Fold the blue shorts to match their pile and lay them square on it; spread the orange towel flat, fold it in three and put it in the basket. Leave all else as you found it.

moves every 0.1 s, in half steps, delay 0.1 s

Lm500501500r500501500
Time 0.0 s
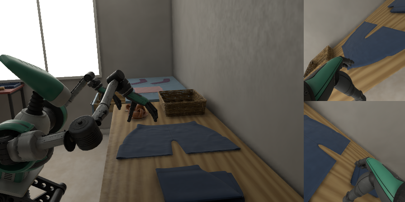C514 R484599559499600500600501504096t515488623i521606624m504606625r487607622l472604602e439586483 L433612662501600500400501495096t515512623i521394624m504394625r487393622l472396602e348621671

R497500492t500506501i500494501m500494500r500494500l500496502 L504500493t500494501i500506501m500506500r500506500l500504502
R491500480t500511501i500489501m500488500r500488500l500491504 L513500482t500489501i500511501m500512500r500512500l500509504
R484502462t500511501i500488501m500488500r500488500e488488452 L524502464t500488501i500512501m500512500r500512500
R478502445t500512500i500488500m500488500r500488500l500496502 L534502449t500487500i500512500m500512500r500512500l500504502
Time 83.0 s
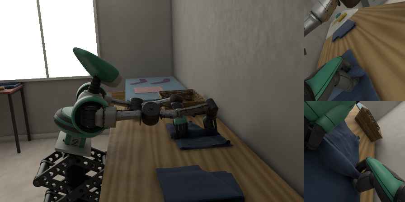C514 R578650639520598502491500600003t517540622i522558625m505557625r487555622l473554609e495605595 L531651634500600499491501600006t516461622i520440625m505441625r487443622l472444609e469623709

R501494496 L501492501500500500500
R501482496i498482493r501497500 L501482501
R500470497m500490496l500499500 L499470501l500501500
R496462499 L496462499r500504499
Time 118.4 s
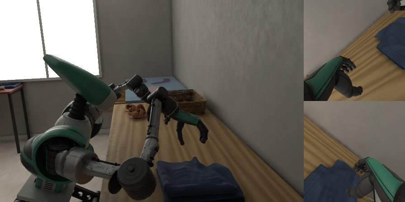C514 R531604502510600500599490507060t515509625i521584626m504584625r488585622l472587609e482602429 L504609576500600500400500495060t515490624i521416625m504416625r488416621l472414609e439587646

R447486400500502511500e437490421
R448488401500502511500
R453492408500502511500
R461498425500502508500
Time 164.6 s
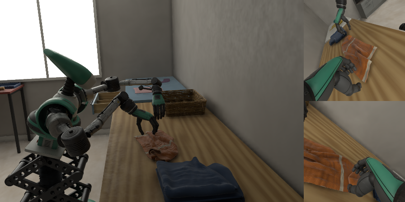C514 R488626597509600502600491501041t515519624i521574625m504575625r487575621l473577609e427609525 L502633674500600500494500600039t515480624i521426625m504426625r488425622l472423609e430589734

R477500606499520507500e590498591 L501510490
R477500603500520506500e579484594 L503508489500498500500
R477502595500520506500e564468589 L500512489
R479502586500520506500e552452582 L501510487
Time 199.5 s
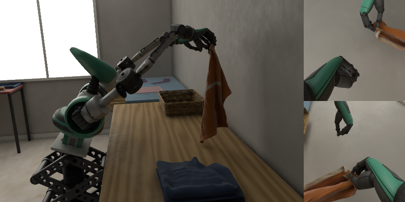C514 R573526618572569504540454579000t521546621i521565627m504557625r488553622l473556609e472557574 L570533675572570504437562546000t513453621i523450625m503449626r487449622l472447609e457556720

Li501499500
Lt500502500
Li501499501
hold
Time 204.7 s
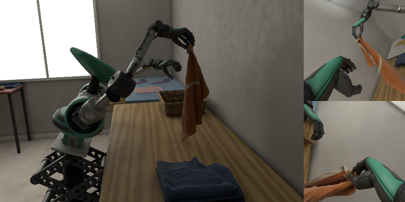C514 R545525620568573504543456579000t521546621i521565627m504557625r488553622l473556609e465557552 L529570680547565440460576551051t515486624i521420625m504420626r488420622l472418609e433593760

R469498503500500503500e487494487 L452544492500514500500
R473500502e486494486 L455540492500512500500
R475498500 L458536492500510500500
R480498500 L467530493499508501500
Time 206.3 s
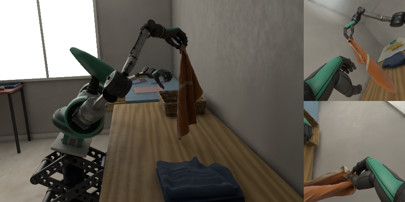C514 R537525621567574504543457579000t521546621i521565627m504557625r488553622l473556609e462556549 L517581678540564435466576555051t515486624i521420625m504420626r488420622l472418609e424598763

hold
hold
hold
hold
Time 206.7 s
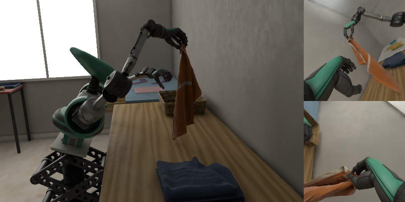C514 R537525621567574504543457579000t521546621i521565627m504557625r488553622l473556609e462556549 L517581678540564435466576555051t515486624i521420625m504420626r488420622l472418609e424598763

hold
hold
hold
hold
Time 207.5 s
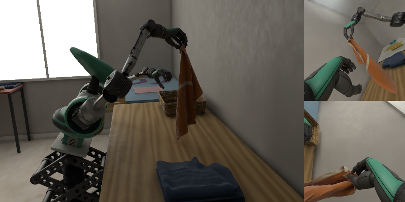C514 R537525621567574504543457579000t521546621i521565627m504557625r488553622l473556609e462556549 L517581678540564435466576555051t515486624i521420625m504420626r488420622l472418609e424598763

hold
hold
hold
hold
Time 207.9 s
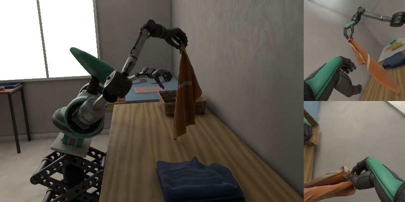C514 R537525621567574504543457579000t521546621i521565627m504557625r488553622l473556609e462556549 L517581678540564435466576555051t515486624i521420625m504420626r488420622l472418609e424598763

hold
hold
hold
hold
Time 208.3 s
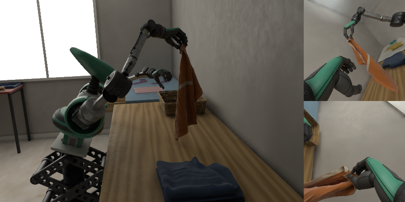C514 R537525621567574504543457579000t521546621i521565627m504557625r488553622l473556609e462556549 L517581678540564435466576555051t515486624i521420625m504420626r488420622l472418609e424598763

hold
hold
hold
hold
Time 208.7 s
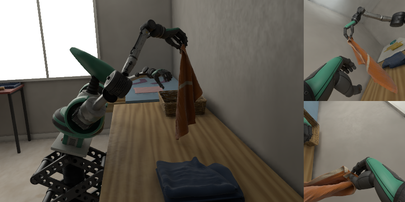C514 R537525621567574504543457579000t521546621i521565627m504557625r488553622l473556609e462556549 L517581678540564435466576555051t515486624i521420625m504420626r488420622l472418609e424598763

hold
hold
hold
hold
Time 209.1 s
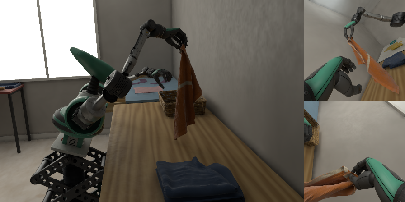C514 R537525621567574504543457579000t521546621i521565627m504557625r488553622l473556609e462556549 L517581678540564435466576555051t515486624i521420625m504420626r488420622l472418609e424598763

hold
hold
hold
hold
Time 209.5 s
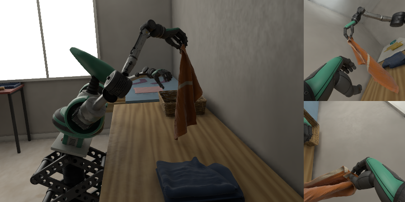C514 R537525621567574504543457579000t521546621i521565627m504557625r488553622l473556609e462556549 L517581678540564435466576555051t515486624i521420625m504420626r488420622l472418609e424598763

hold
hold
hold
hold
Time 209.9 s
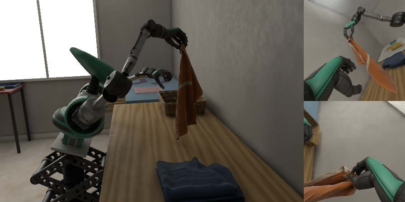C514 R537525621567574504543457579000t521546621i521565627m504557625r488553622l473556609e462556549 L517581678540564435466576555051t515486624i521420625m504420626r488420622l472418609e424598763

hold
hold
hold
hold
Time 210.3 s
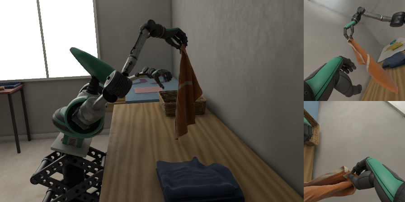C514 R537525621567574504543457579000t521546621i521565627m504557625r488553622l473556609e462556549 L517581678540564435466576555051t515486624i521420625m504420626r488420622l472418609e424598763

hold
hold
hold
hold
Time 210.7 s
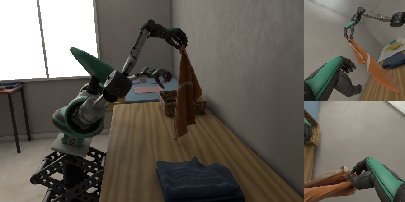C514 R537525621567574504543457579000t521546621i521565627m504557625r488553622l473556609e462556549 L517581678540564435466576555051t515486624i521420625m504420626r488420622l472418609e424598763

hold
hold
hold
hold
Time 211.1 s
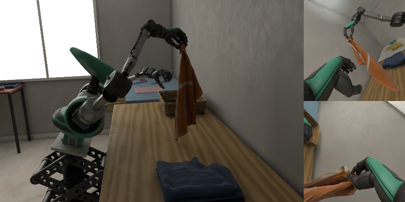C514 R537525621567574504543457579000t521546621i521565627m504557625r488553622l473556609e462556549 L517581678540564435466576555051t515486624i521420625m504420626r488420622l472418609e424598763

hold
hold
hold
hold
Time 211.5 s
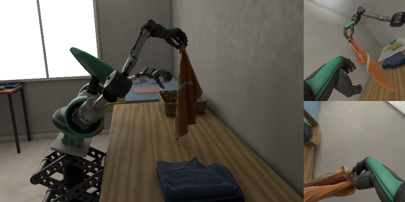C514 R537525621567574504543457579000t521546621i521565627m504557625r488553622l473556609e462556549 L517581678540564435466576555051t515486624i521420625m504420626r488420622l472418609e424598763

hold
hold
hold
hold
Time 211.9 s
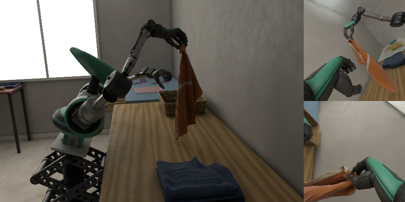C514 R537525621567574504543457579000t521546621i521565627m504557625r488553622l473556609e462556549 L517581678540564435466576555051t515486624i521420625m504420626r488420622l472418609e424598763

hold
hold
hold
hold
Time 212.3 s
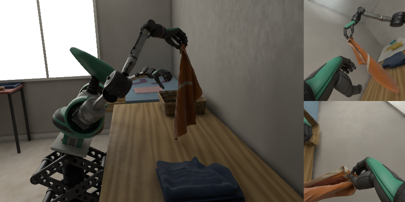C514 R537525621567574504543457579000t521546621i521565627m504557625r488553622l473556609e462556549 L517581678540564435466576555051t515486624i521420625m504420626r488420622l472418609e424598763

L500500497497498503500t500498500i500502500m500503499r500502500l500501500
R500500500 L500500494493494504500t500495500i500505500m500506499r500505500l500504500
R500502500 L500500492490490507500r500505500
R500504500 L501502490487488510500t500496500i500505500m500504500r500505500l500504500
R503504500 L503502486485486513500i500501500m501500500l500504500
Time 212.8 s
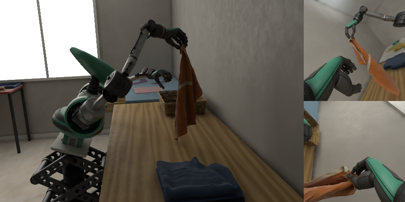C514 R537525621567574504543457579000t521546621i521565627m504557625r488553622l473556609e462556549 L517581676541563434461578549041t515481624i521425625m504425625r488425622l472422609e423598763

R503504500 L504504484483484514500t501488498i500506499m501503500
R503504500 L504504484483482514500t501500500i501500500m500500501
R503504500 L503504486483482514500t501490498i500506499m500504499
R503504500 L503502486483482514500t500504501i500499501m500501500
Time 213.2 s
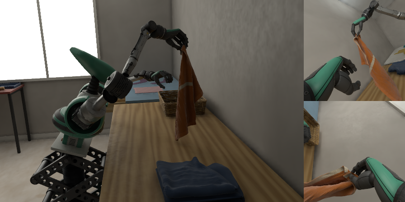C514 R538526621567574504543457579000t521546621i521565627m504557625r488553622l473556609e462557549 L518582674543559431450578537032t515475623i521429625m504427625r488427622l472425609e422598764

R503504500 L504502487483482514500e493474501
R503504500 L504502487483484514500m500499501e496472499
R500502500 L503500489486486511500i500499500
R500504500 L503504489486488511500
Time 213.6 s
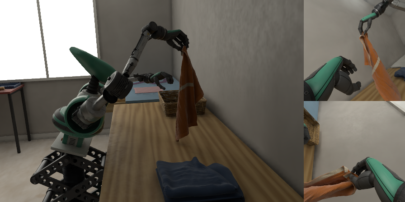C514 R539527621567574504543457579000t521546621i521565627m504557625r488553622l473556609e462557548 L519582670545554429438576519035t515478624i521428626m504428625r488427622l472425609e421592764

R503504500 L504502487485486513500
R506504500 L506502486482482513500
R503504500 L504500487482482513500
R501504499 L503498486480482514500
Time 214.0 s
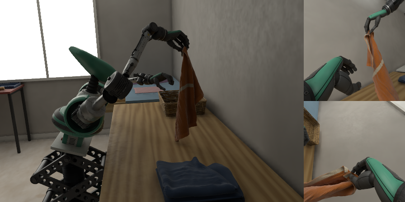C514 R539528621567574504543457579000t521546621i521565627m504557625r488553622l473556609e462557548 L519583667547552428431572507036t515478624i521428626m504428626r488427622l472425609e423595763

R500504500 L503500486480482514500
R503504500 L503502483480482514500
R504504501 L504502484482484513500
R503504500 L501500484483484514500
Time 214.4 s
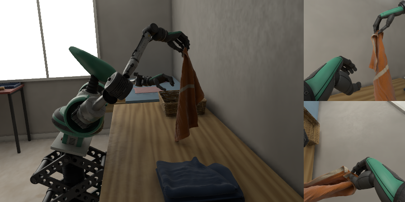C514 R540529621567574504543457579000t521546621i521565627m504557625r488553622l473556609e463558547 L520583664551546428424563486036t515478624i521428626m504428626r488427622l472425609e429597762

R501504501 L501502484483484514500e528498491
R501504499 L501502484483482514500e531492488
R503504500 L503504483483484514500
R503500500 L503500483482484513500
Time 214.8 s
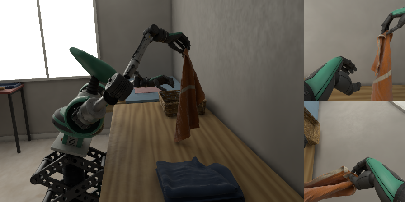C514 R541531621567574504543457579000t521546621i521565627m504557625r488553622l473556609e463559548 L521584661556542429421553470036t515478624i521428626m504428626r488427622l472425609e435597759

R500504500 L500502483480484514500
R503506500 L503502483483482514500
R503504500 L503502483483484514500
R503504500 L503504483483484514500
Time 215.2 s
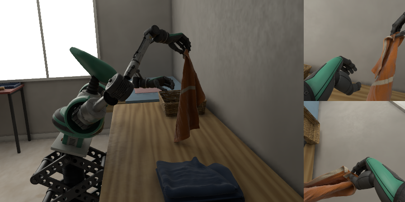C514 R541531621567574504543457579000t521546621i521565627m504557625r488553622l473556609e464559547 L522584658559539430420541456036t515478624i521428626m504428626r488427622l472425609e441597756

R501504501 L503504483483484514500
R501504501 L503502483483482514500
R503504500 L503500483483482514500
R504504499 L503502483483484514500
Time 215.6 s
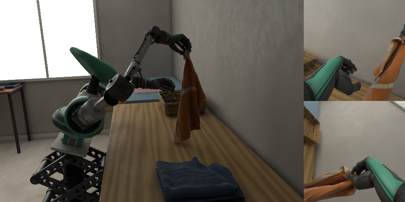C514 R542532621567574504543457579000t521546621i521565627m504557625r488553622l473556609e464560547 L523585655564537432423527442036t515478624i521428626m504428626r488427622l472425609e449596751

R503504500 L501502482483484514500e535488470
R503504500 L501502484483484514500
R501504501 L501500484485484513500
R501502499500498500500 L501500487486488511500
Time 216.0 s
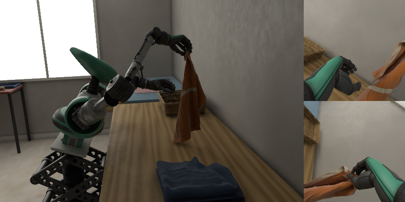C514 R543534621567574504543457579000t521546621i521565627m504557625r488553622l473556609e464561547 L524585651568535436429510430036t515478624i521428626m504428626r488427622l472425609e458594743

R500502500 L500502489489490509500
R500502500 L500502492492494506500
hold
L500498500499498501500
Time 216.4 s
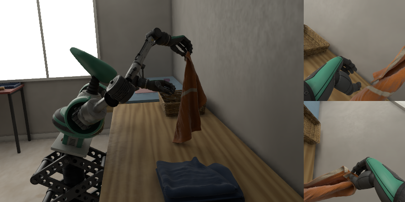C514 R543534621567574505542457580000t521546621i521565627m504557625r488553622l473556609e465561547 L524586649570534438433501425036t515478624i521428626m504428626r488427622l472425609e461594740

hold
hold
hold
hold
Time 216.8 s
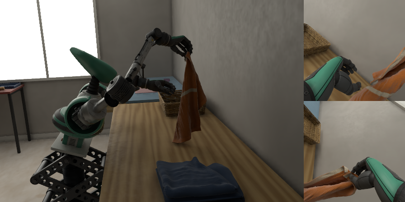C514 R543534621567574505542457580000t521546621i521565627m504557625r488553622l473556609e465561547 L524585649571534438434500425036t515478624i521428626m504428626r488427622l472425609e461594739

hold
hold
hold
hold
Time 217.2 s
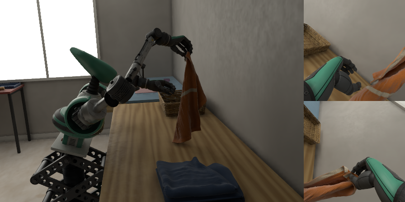C514 R543534621567574505542457580000t521546621i521565627m504557625r488553622l473556609e465561547 L524585649571534438434500425036t515478624i521428626m504428626r488427622l472425609e461594739

hold
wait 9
L503500497500502500500t500497500i500504500m500504500r500504500l500503500
L507502496499504499500t500495499i500503499m500502499l500504500
L513504493499508499500t501485497i500508499m500504499
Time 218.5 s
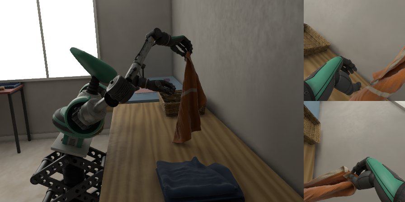C514 R543534621567574505542457580000t521546621i521565627m504557625r488553622l473556609e465561547 L525585649570534437433500425032t515477624i521430625m504430626r488429622l472427609e461594739

L515504490497510497500t500499500i500501500m500501500
L520502486497510497500t500492498i500505499m500503499
L523504486497510497500t499506502i500498501m500500501
L521504484497512497500
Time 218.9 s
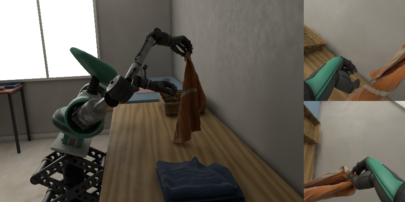C514 R543534621567574505542457580000t521546621i521565627m504557625r488553622l473556609e465561547 L528586646566532432429500430020t516468623i521435624m504433624r488431622l472429609e461596739

L523504486496512496500m500499501e497506503
L521502484496512496500i500499500
L521502484496512496500t500501500
L521502484497512497500
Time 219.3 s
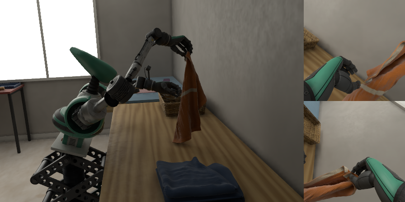C514 R543534621567574505542457580000t521546621i521565627m504557625r488553622l473556609e465561547 L532587643562529427424500436028t515474625i521432626m504432626r488431622l472429609e461597740

L521500484497512497500
L520500483
L520500483499504499500
L520500480
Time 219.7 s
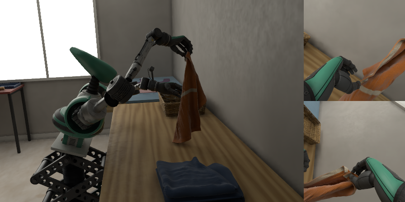C514 R543534621567574505543457580000t521546621i521565627m504557625r488553622l473556609e465561547 L537587639556526422419500442028t515475625i521432626m504432626r488431622l472429609e463600738

L520498480
L518498481
L515498484
L511498489
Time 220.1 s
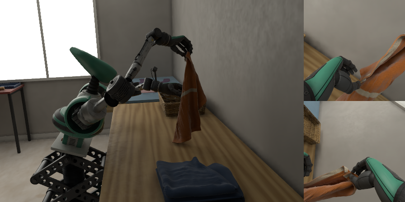C514 R543534621567574505543457580000t521546621i521565627m504557625r488553622l473556609e465561547 L541587635556526421418500442028t515475625i521432626m504432626r488431622l472429609e466600734

L506498491
L504498496
hold
hold
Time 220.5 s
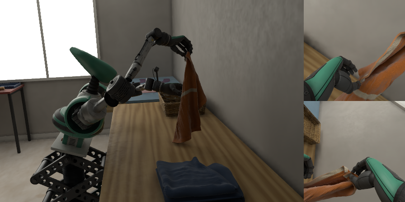C514 R543534621567574505542457580000t521546621i521565627m504557625r488553622l473556609e465561547 L543587634556526421418500442028t515475625i521432626m504432626r488431622l472429609e467600732

L497500500
hold
L501500499
L504498496e503492497
